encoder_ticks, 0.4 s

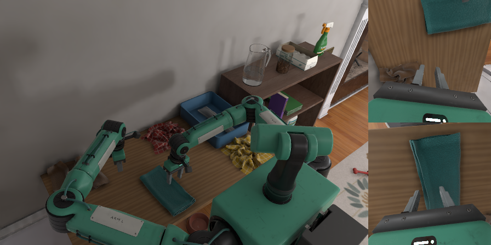R joints 84 22 -99 103 83 -74 80, 518 1 58, 0 11 -99, -3 99 11, 52. L joints 95 37 -97 90 93 -86 -56, 648 199 161, 0 0 -100, -95 31 0, 29. Torso joints 650. Base. Camera -157 535 1158, 57 -49 -66, -62 -78 4
3007,2298,925,3225,2994,1202,2961,52,3127,2472,948,3069,3110,1067,1409,29,650,0,0,2048

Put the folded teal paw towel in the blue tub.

2979,2295,906,3204,2967,1232,2951,52,3124,2472,947,3069,3108,1070,1409,29,653,0,0,2048
